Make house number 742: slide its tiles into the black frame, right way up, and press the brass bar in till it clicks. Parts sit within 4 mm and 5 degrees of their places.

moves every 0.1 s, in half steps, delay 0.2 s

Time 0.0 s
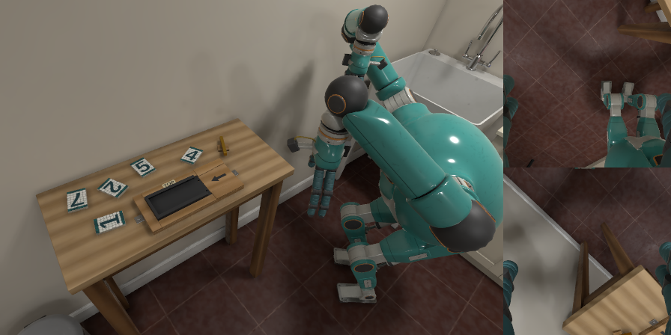C546 R594626459500600499492499400126t500425646i512574647m488574647e608599526 L551627360500600500508500600126t500575645i512426647m488426647e604603320

hold
B500501499
B501503498
B503505496
B505508494
B506510492
B507513490
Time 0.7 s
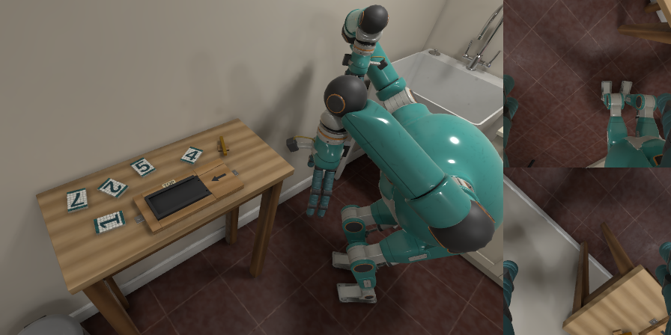C546 R593626458500600499491499400126t500425646i512574647m488574647e608599525 L550627359500600499509501600126t500575645i512426647m488426647e601603319

B508515488
B510518486
B511520484
B512522482
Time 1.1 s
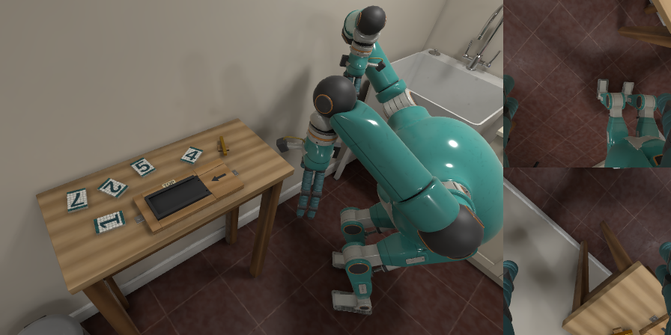C546 R590626455500600499487499401126t500425646i512574647m488574647e607599521 L542627358500600499513501599126t500575645i512426647m488426647e594603316

B513524481
B515526479
B516528477
B517530476
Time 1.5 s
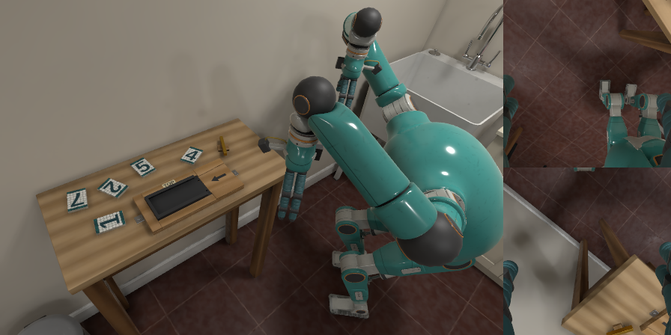C546 R586626451500600499482499402126t500425646i512574647m488574647e606599515 L534627356500600499518501598126t500575645i512426647m488426647e580603311

B517532475
B518533474
B519534473
B520535472
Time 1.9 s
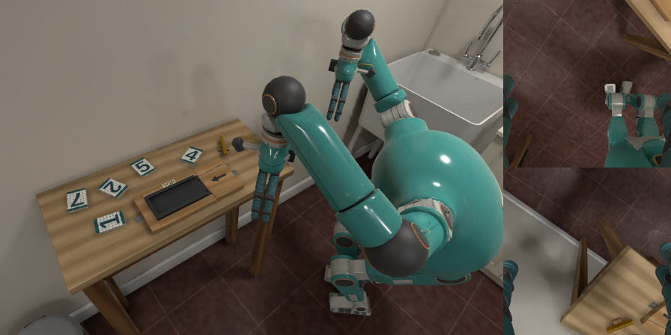C546 R579626445500600499475499403126t500425646i512574647m488574647e604599507 L520627355500600499525501597126t500575645i512426647m488426647e563603306

B521536471
B521537470
B521537470
B522538470
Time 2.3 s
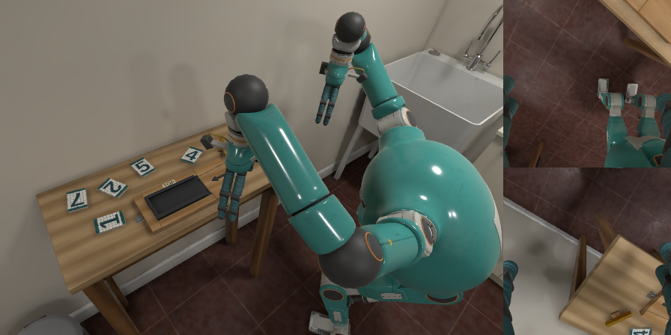C546 R569626438500600499465499406126t500425646i512574647m488574647e601599499 L501627354500600499535501594126t500575645i512426647m488426647e542603302

B522538469
B522538469
B522539469
B522539469
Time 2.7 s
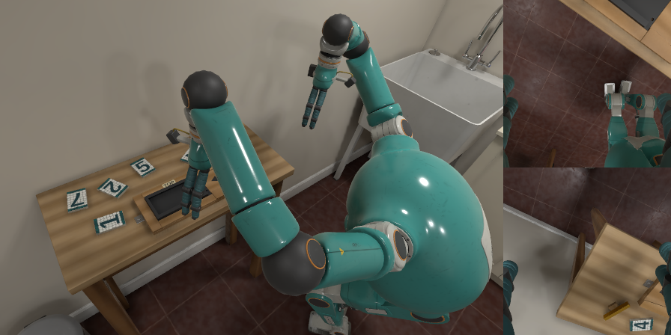C546 R561626433500600499458499409126t500425646i512574647m488574647e597599490 L486627355500600499542500591126t500575645i512426647m488426647e519603300

B521538469
B521537470
B521537471
B520536472
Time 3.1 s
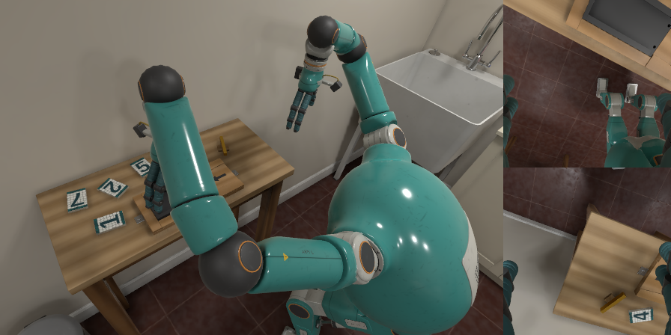C546 R551626428500600500449499414126t500425646i512574647m488574647e593599482 L469627358500600499551500586126t500575645i512426647m488426647e497603300

B520535472
B519534472
B518532474
B518531475
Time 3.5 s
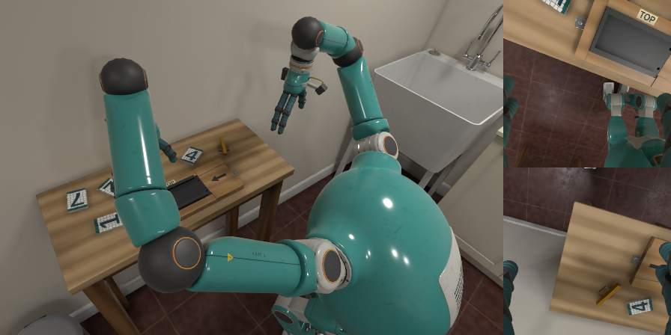C546 R541626425500600500442499419126t500425646i512574647m488574647e587599474 L453627362500600499558500581126t500575645i512426647m488426647e476603302

B517530476
B515528478
B514526480
B513524481
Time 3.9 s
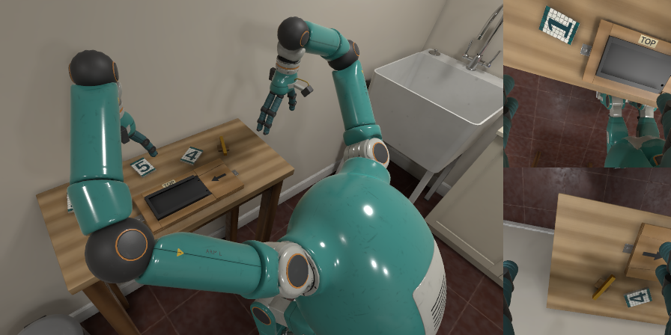C546 R532626423500600500436499423126t500425646i512574647m488574647e583599468 L440627367500600499564500577126t500575645i512426647m488426647e459603305

B512522482
B511520484
B510517486
B509515488
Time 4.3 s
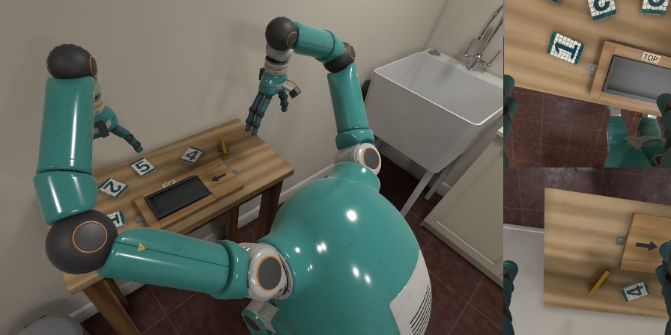C546 R526626421500600500431499427126t500425646i512574647m488574647e579599464 L430627371500600499569500573126t500575645i512426647m488426647e446603307

B507513490
B505510492
B504508494
B503505496
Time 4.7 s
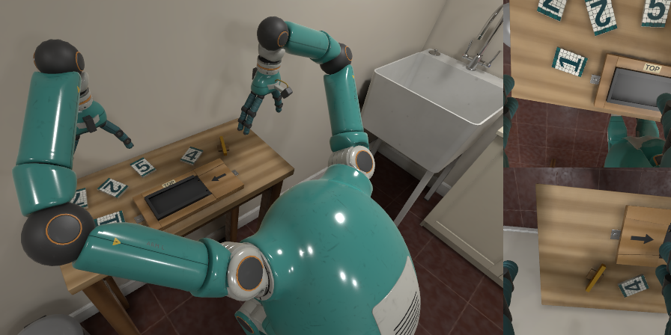C546 R521626421500600500429499430126t500425646i512574647m488574647e576599462 L424627374500600499571500570126t500575645i512426647m488426647e439603310

B501502498
hold
hold
hold
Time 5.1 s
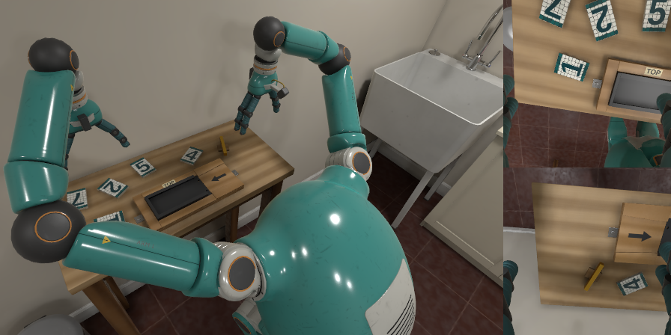C546 R520626421500600500428500430126t500425646i512574647m488574647e576599462 L423627375500600499572500570126t500575645i512426647m488426647e437603310

hold
hold
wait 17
R494508511 L498504501500492500500t500495500i500505500m500505500
R485516523 L494508500500484500500t500488500i500512500m500512500
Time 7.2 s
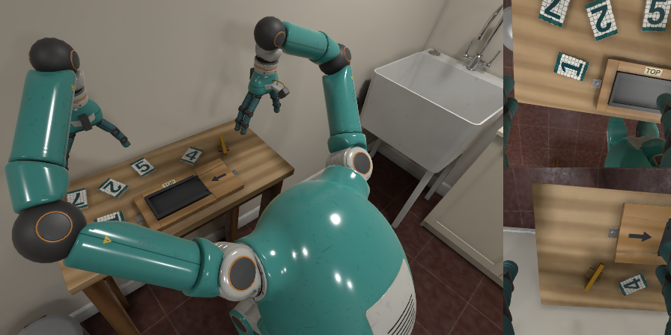C546 R520626421500600500428499430126t500425646i512574647m488574647e576599462 L423627375500600499572500570126t500575645i512426647m488426647e437603310

R471532546 L488514503500470500500t500488500i500512500m500512500e492512501
R457546566 L483520505500454500500t500490500i500511500m500511500e488520503
R446560586 L476528505500438500500t500493500i500511500m500511500e486522503
R438570598 L474532504502428499500t500495500i500511500m500511500e490516497
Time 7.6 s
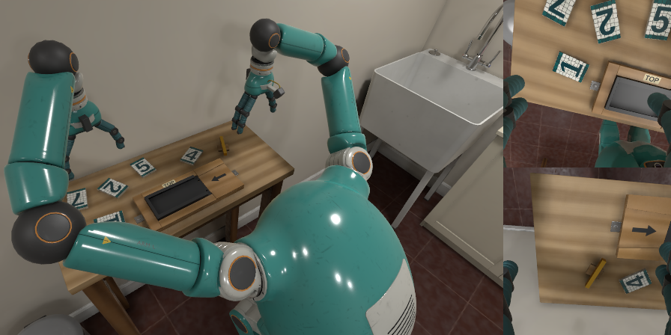C546 R516631428500600500428499430126t500425646i512574647m488574647e575604465 L421629375500600499558501581108t500563646i512438647m488438647e435606310

R436570599 L472534505502426499500t500495500i500511500m500511500e494510496
R441564590 L472534505500424500500t500494499i500511497m500511497e496508500
R455550571 L472534507500424500500t500492500i500511494m500511494e496506501
R469536551 L472534507500424500500t500492499i500505496m500505496
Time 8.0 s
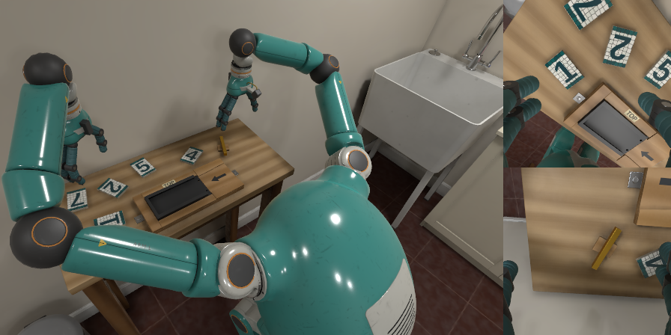C546 R502646449500600499428499431126t500425646i512574647m488574647e570613470 L415637376500600500508500600087t500556646i512452647m488452647e434608310

R482518526 L474534504500424500500t500491498i500503497m500503497
R493506509 L474534504500422500500t500491494i500501498m500501498
R498502501502500499500 L472534505500424500500t500493501i500508498m500508498
L472534507502424499500t500499498i500500499m500500499e498502505
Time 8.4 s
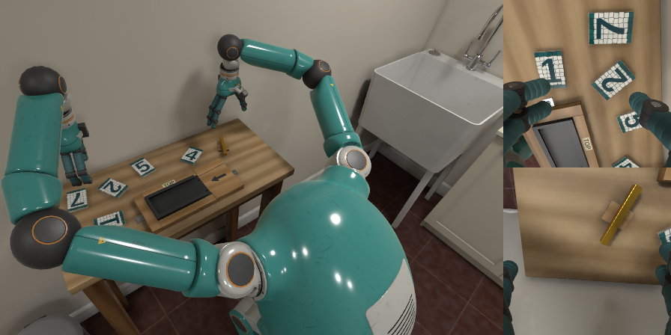C546 R496652459500600499428499431126t500425646i512574647m488574647e568616470 L409645377500600500445500583066t500543643i512461641m488461641e433610311

L472534505502424499500t500499497
R500498500 L472532505500424500500
L472534505500424500500
L472534507500424500500
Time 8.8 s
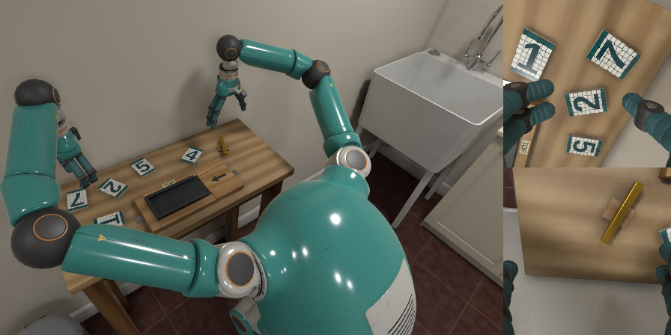C546 R496653459500600500428500430126t500425646i512574647m488574647e567616470 L403652378500600500411500546062t500541641i512462640m488462640e432612312

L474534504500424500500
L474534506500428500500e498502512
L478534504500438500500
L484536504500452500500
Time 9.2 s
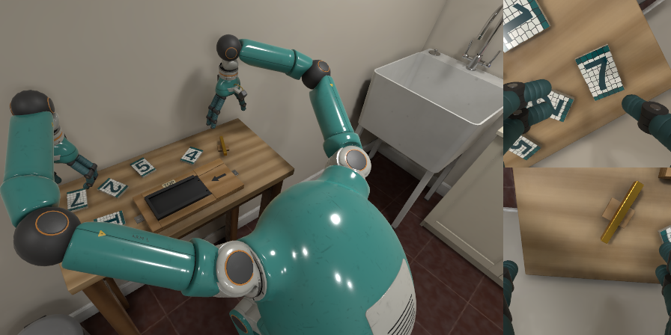C546 R496652459500600500428500430126t500425646i512574647m488574647e567616470 L396661379500600500401500483062t500540639i512461640m488461640e431613314

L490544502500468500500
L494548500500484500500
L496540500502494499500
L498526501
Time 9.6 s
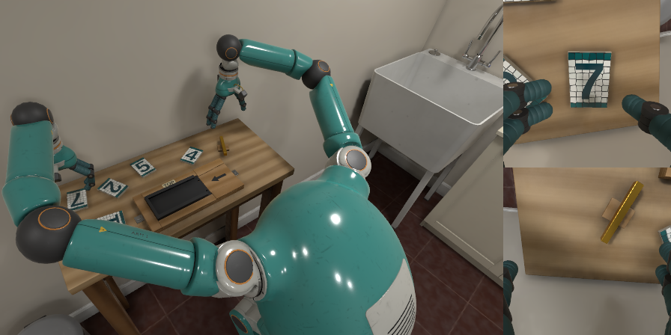C546 R496652459500600500428500430126t500425646i512574647m488574647e567616470 L394668380500600499409500459062t500540639i512461640m488461640e430616315

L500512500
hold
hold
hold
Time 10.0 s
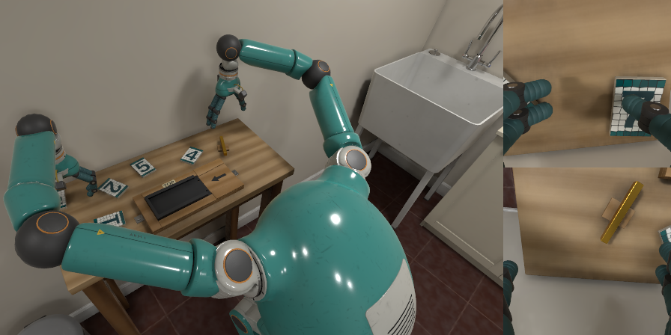C546 R496652459500600500428500430126t500425646i512574647m488574647e567616470 L394673380500600500409500458062t500540639i512461640m488461640e429617314

L491500499
L476498499500498500500
L456498498500496500500
L443500497500496500500
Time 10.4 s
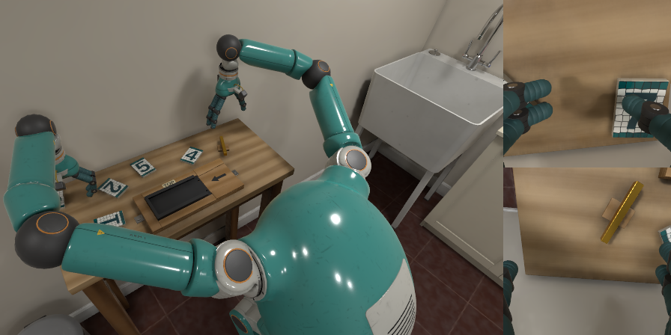C546 R496652459500600500428500430126t500425646i512574647m488574647e567616470 L392673380500600500409500458062t500540639i512461640m488461640e429617315

L447500497
L461498498501498502500
L478500500
hold
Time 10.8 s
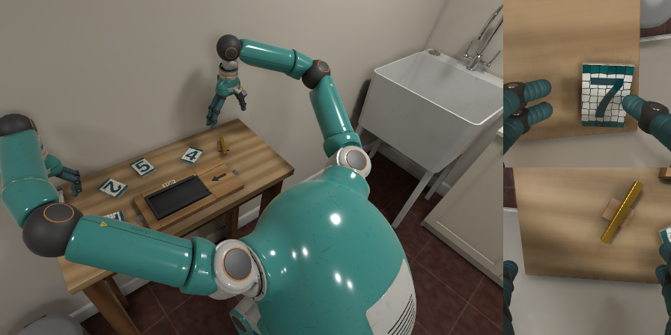C546 R496652459500600500428500430126t500425646i512574647m488574647e567616470 L381673379501600500410501455062t500540639i512461640m488461640e428619322

hold
L500500500
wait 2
L497516499t500496495i500505493m500505493
L495530498t500495493
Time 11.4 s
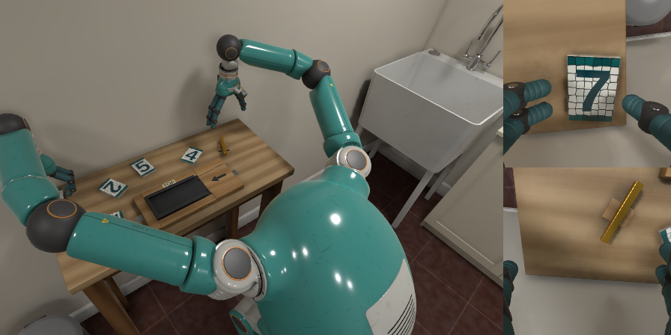C546 R496652459500600500428500430126t500425646i512574647m488574647e567616470 L379673379500600500411500455062t500540639i512461640m488461640e428620323

L495528498i500504493m500504493
L497516499i500504496m500504496
L500510500t500499498i500505497m500505497
L500508500t500499498i500505499m500505499
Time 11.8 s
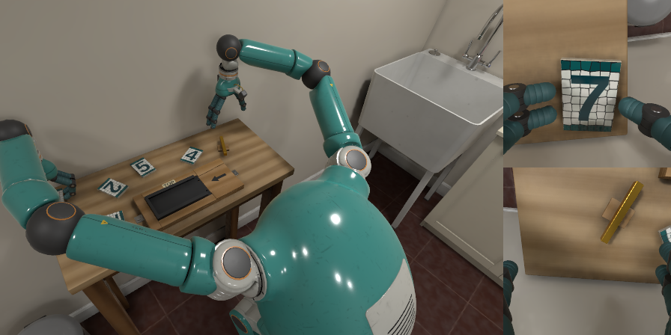C546 R496652459500600500428500430126t500425646i512574647m488574647e567616470 L378678379500600500411500455051t500535633i512467633m488467633e427622322

L500506500t500497497i500504499m500504499
L500504500t500497499i500505500m500505500
Lt500496499i500499500m500501500
Lt500499501i500501499m500501499
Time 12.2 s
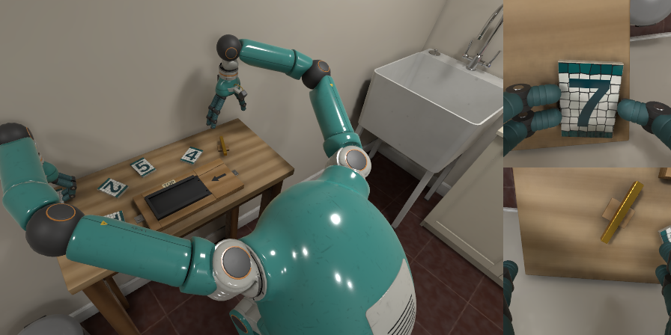C546 R496652459500600500428500430126t500425646i512574647m488574647e567616470 L378680379500600500411500455044t500533630i512472631m488472631e427622322

Lt500497501i500503499m500502499
Lt500498500m500503499
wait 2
L500494500
L500482500
L505460502502504499500t500497499e508480503
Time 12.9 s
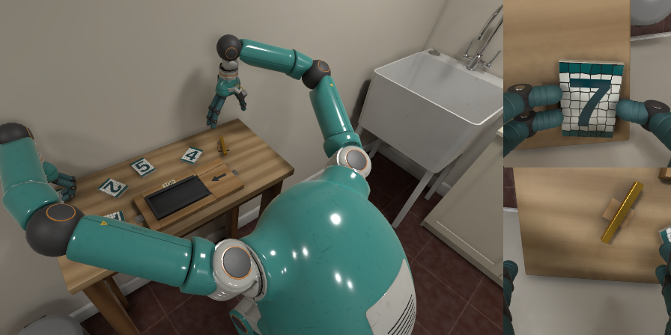C546 R496653459500600500428500430126t500425646i512574647m488574647e567616470 L378679379500600500411500455043t500533630i512473630m488473630e427622322

L516448502500510500500t500496498i500503499m500503499
L535454508500524500500t500495498
L557470514500542500500i500504499m500504499
L581484520500560500500t500494498
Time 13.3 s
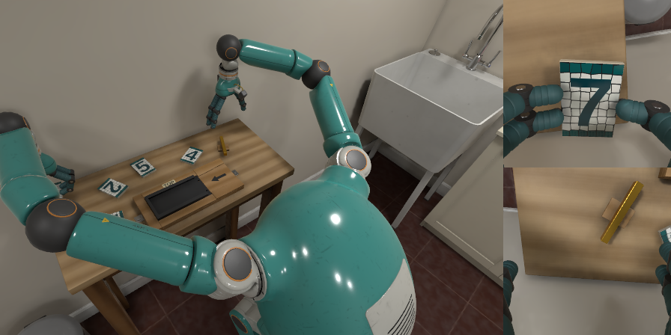C546 R496652459500600500428500430126t500425646i512574647m488574647e567616470 L382670380500600501407500464043t500533630i512473630m488473630e429617321

L600494525501574502500i500505499m500505499
L607498526501578502500t500493498
L611500529498582501500
L612500529498584501500t500492497i500506498m500506498
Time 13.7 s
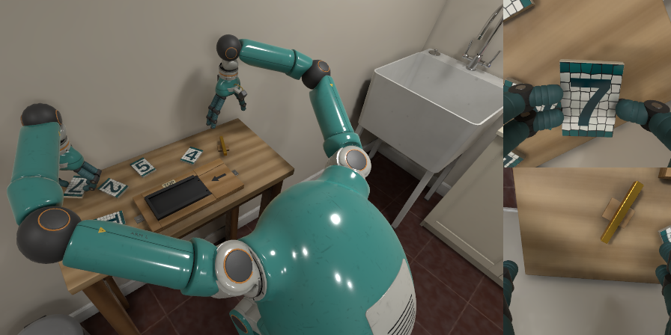C546 R496652459500600500428500430126t500425646i512574647m488574647e567616470 L406668386499600501403499523043t500532630i512473631m488473631e430615315

L614500528500584500500
L612500527499582498500t500491496i500507497m500507497
L611500529499580498500
L611500529500582500500
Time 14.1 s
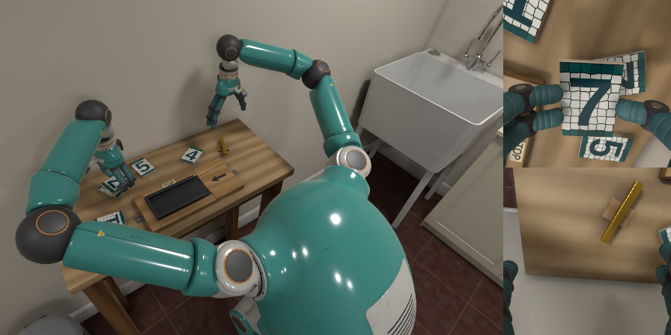C546 R496652459500600500428500430126t500425646i512574647m488574647e567616470 L428668391499600500431499572043t500532630i512473631m488473631e430614316

L614500528500584500500
L614500528500582500500
L612500529500582500500e516482556
L612500529500582500500
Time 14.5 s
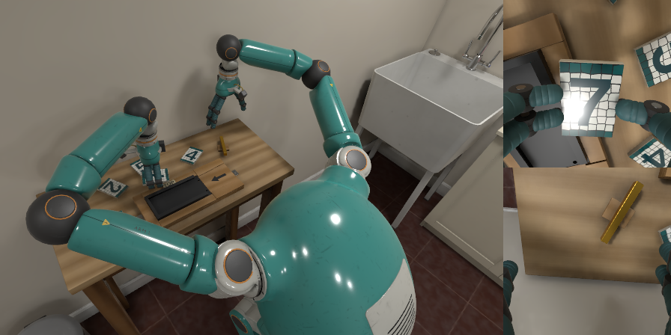C546 R496652459500600500428500430126t500425646i512574647m488574647e567616470 L453668397499600501487499599043t500532630i512473631m488473631e432612326

L612498529500582500500
L608500528499580498500
L605500525499578498500e531490572
L588504521500564500500
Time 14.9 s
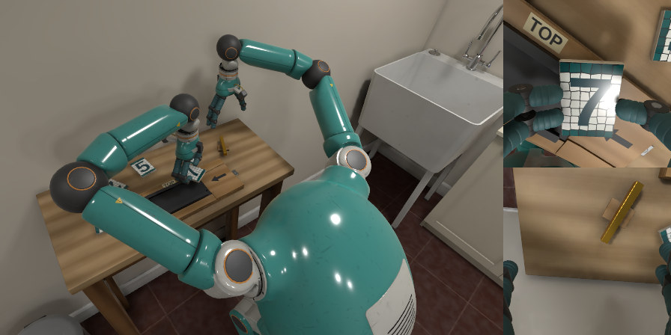C546 R496652459500600500428500430126t500425646i512574647m488574647e567616470 L478668404499600501548500588043t500532630i512473631m488473631e437609341

L567506517500550500500
L541512512502532499500
L522516506502516499500
L509514501
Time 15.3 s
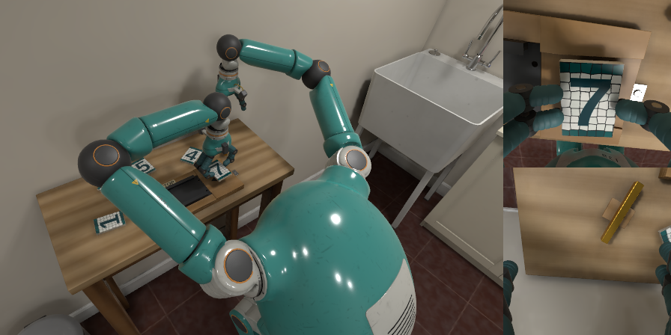C546 R496652459500600500428500430126t500425646i512574647m488574647e567616470 L493670408499600501578500562043t500532630i512473631m488473631e442609353

L502510499
L498504501
hold
hold
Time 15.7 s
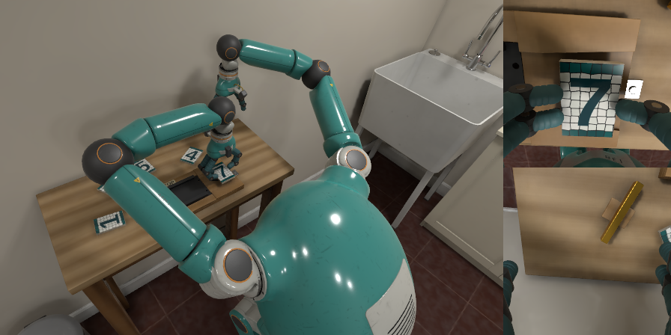C546 R496652459500600500428500430126t500425646i512574647m488574647e567616470 L494672408500600501580500560043t500532630i512473631m488473631e442610354

hold
L497504499497502499500
L497508497497502497500
L496514495497500497500
L494516496497500499500
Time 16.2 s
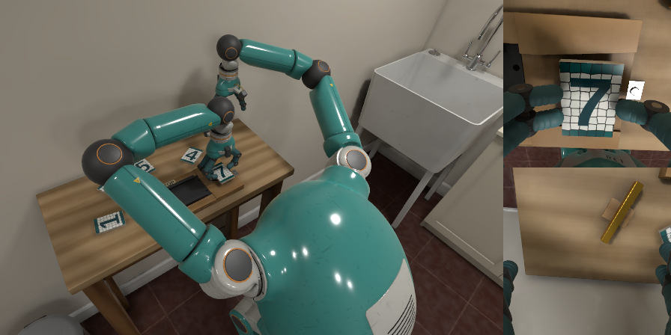C546 R496652459500600500428500430126t500425646i512574647m488574647e567616470 L494673407501600499580499560043t500532630i512473631m488473631e442611354

L494512496497502499500
L491506493
L479504485500500500500
L466502475
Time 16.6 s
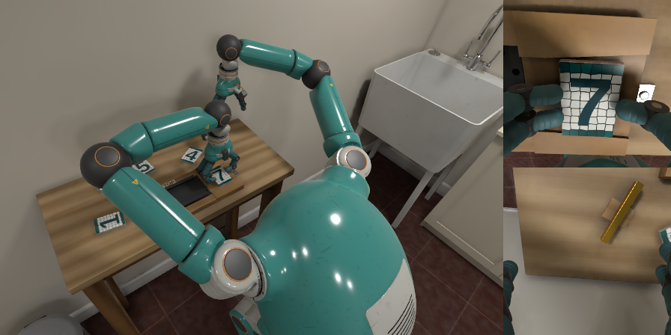C546 R496652459500600500428500430126t500425646i512574647m488574647e567616470 L492675406502600498581500559043t500533630i512473630m488473630e440612353

L458502469e477502453
L458502469
L469502476
L479502485
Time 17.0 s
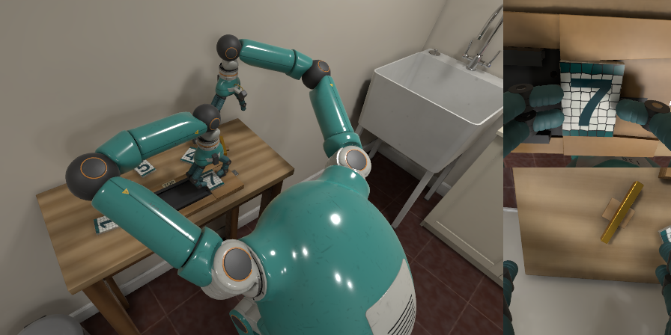C546 R496652459500600500428500430126t500425646i512574647m488574647e567616470 L484675400502600498580499559043t500533630i512473630m488473630e436613344

hold
L497502499
hold
hold
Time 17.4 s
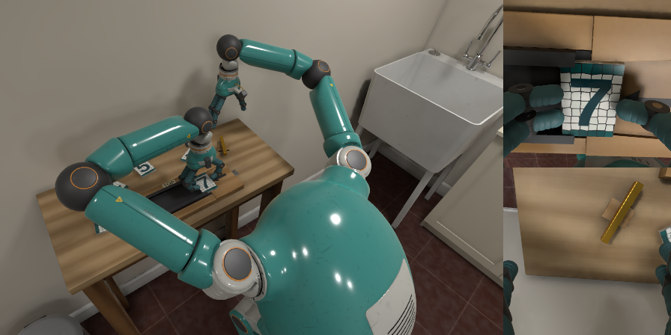C546 R496652459500600500428500430126t500425646i512574647m488574647e567616470 L482675398502600498580500559043t500533630i512473630m488473630e434614341

Rt500508500i500492500m500492500 L500502500499500503500t500495498i500503499m500503499
Rt500512500i500488500m500488500 L500500500498500505500t500500501i500501500m500501500
R497502497500502500500t500511500i500489500m500489500 L501496502492500512500t500501502i500498500m500498500
R493502494500506500500t500508499i500490499m500490499 L501494502488500520500t500503505i500497500m500497500
R489504489500512500500t500507500i500489500m500489500 L497494497490500519500t500504506i500495501m500495500
R483506485500518500500t500506500i500489500m500489500 L487494488493500514500t500507509i500489510m500489510
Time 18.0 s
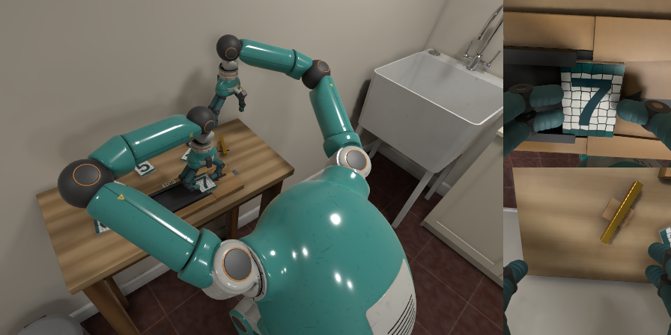C546 R496653458500600500427500431107t500437646i512561647m488561647e566616470 L481675398495600494580507559044t500534631i512472630m488473630e437612346

R477508479500524500500t500506500i500488500m500488500 L469494476t500507508
R473510476501530502500t500507499i500489496m500489496 L454496465497500503500e482500453
R471510475500532500500t500508500i500490494m500490494 L445502459t500500502e479502442
R471510475500530500500t500508500 L446506461t500496500
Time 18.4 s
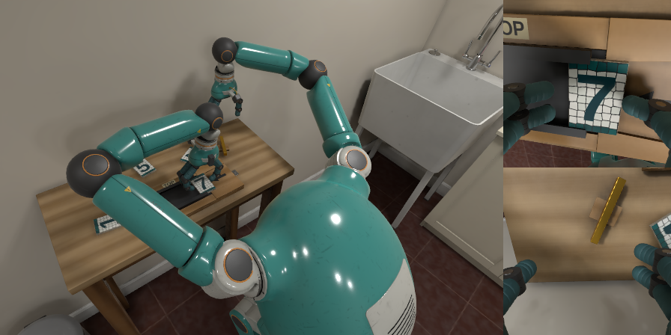C546 R492654455500600500417500444085t500445646i512547647m488547647e562616469 L477672395487599491579516559065t500543640i512461639m488461639e436610341

R471510475500530500500t500509497e477492485 L460506470t500492498
R471510475500530500500t500505497 L470508478
R473510474500530500500t500508500i500492498m500492498 L488502492499500503500t500492498
R473510474501530502500t500501499i500501500m500501500 L501496502500500500500t500496499
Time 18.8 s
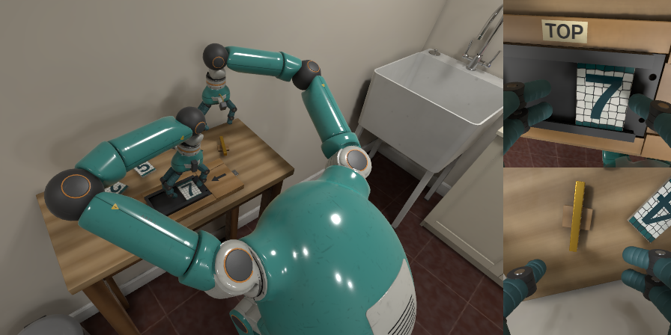C546 R485657448500600500405500468065t500457643i512539641m488539641e556615465 L467672388487599490579516559061t500539640i512461640m488461640e433612332

R473510474501530502500t500508498i500496500m500496500 L504486505505496496500t500502502
R473510474500530500500t500517495i500491499m500491499 L500478504509488490500t500504501
R473510474500530500500t500499497i500503500m500503500 L488476503512474487500t500504499
R473510474500530500500 L479482502512460487500
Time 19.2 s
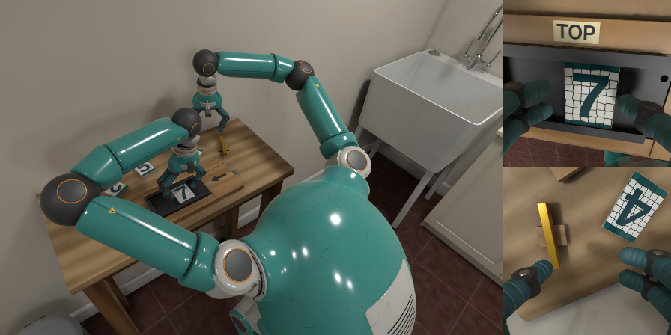C546 R479659442500600500400500490050t500466641i512533640m488533640e550614462 L467670388491599493577512562061t500539641i512461640m488461640e433612329

R471510475501530502500e475494480 L468490502512442491500t500501499
R471510475501530502500e477492479 L462496502509426494500
R473510476500530500500 L460500503503420497500
R475512475498528501500 L458500504502418499500
